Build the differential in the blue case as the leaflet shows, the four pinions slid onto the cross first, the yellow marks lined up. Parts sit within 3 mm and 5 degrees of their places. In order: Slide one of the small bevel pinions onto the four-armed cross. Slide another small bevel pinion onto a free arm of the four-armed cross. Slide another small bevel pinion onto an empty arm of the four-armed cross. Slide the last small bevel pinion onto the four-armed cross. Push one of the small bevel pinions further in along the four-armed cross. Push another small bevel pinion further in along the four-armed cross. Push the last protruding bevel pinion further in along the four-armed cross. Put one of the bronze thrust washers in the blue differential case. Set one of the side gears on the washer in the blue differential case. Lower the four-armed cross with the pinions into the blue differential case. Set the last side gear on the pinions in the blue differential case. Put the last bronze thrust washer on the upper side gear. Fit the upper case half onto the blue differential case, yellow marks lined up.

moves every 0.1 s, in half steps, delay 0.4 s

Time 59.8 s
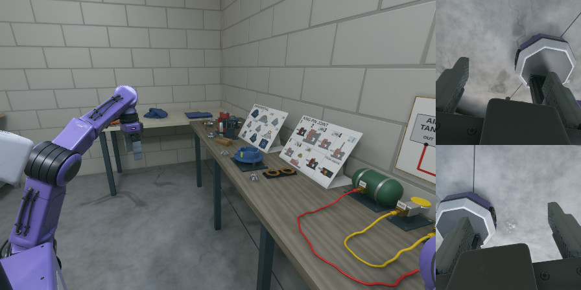C520 R560599285500600501560501420094e496575239 L416578446500600500560500420094e400551368

hold
R500496500 L500498500
R500490500e500490500 L500490500e500490500
R500480500e500480500 L500478500e500478500
R500466500e500466498 L500466500e500466500
R500456500e500456500 L500456500e500456500
R500444500e498446502 L500444500e498448502
R500434500e497440507 L498434500e495444505
R500436500e499440504 L498436500e495444503
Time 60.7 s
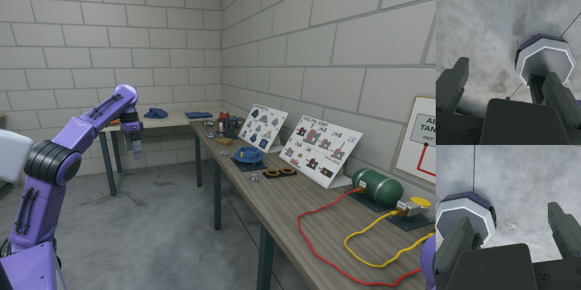C520 R560598285500600501560501420094e496574239 L416577446500600500560500420094e400550369

R498440500e498444502 L498442500e498444500
R498446500e500446500 L500446500e500444500
R500446500e500446498 L500446500e500446500
R500444500e500446500 L500444500e500446500
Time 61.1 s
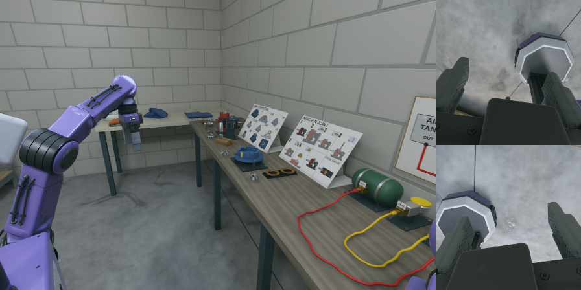C520 R560589285500600501560501420094e496565240 L417568446500600500560500420094e399542369

R500446500e500446500 L500446500e500446500
R500446500e500446500 L500446500e500446500
R500448500e500446498 L500448500e500446500
R500446500e500446500 L500446500e500446500
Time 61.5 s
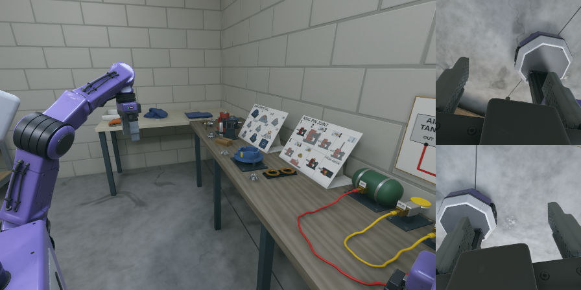C520 R560580285500600501560501420094e496556240 L416559446500600500560500420094e399533369

R500446500e500446500 L500446500e500446500
R500444500e500446500 L500444500e500446500
R500444500e500446500 L500444500e500446500
R500448500e500446498 L500448500e502446500
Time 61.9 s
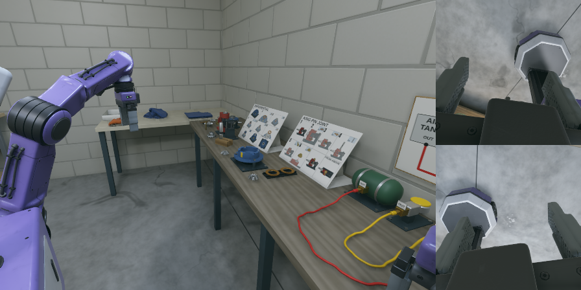C520 R560571285500600501560501420094e496547240 L416550446500600500560500420094e399524369

R500446500e500446500 L498446500e500446500
R500446500e500446498 L498446500e500446500
R498444500e500446500 L500444500e500444500
R498446500e500446498 L500446500e500444498
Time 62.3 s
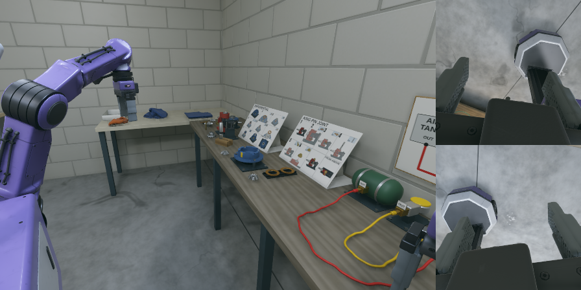C520 R560562285500600501560501420094e496538240 L417540446500600500560500420094e399515369

R500444500e500444500 L500446500e500444500
R500444500e500444500 L500444500e500444500
R500448500e500446498 L500448500e502446498
R500456500e503452493 L500456500e505448495
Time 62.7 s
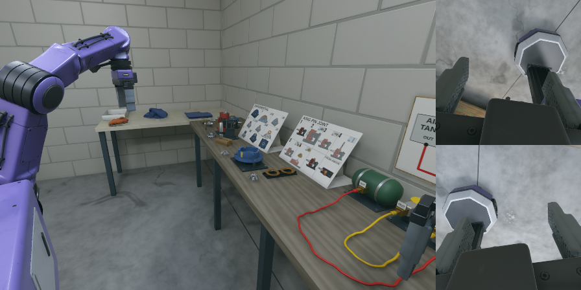C520 R560553285500600501560501420094e496529240 L416532446500600500560500420094e399506369

R500468500e502462491 L500468500e507458494
R500480500 L500480500e505472495
Le502488498
R500496500 L500496500
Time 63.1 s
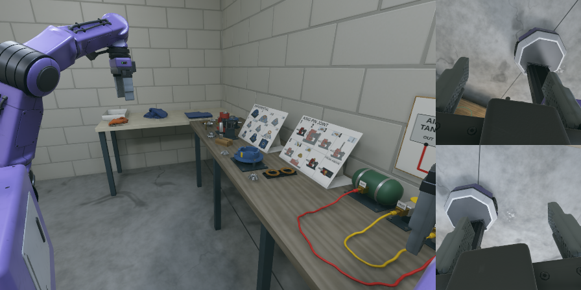C520 R560544285500600501560501420094e496520240 L416522446500600500560500420094e399497369

hold
hold
hold
hold
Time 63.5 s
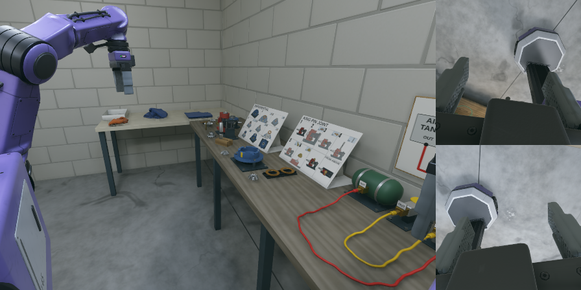C520 R560540285500600501559501420094e496515239 L416519446500600500560500420094e400491368

hold
R502498502497498497500
R505498505494492493500
R510498508489486488500
R515496513484480483500e493482516
R522496517479474478500e489474523
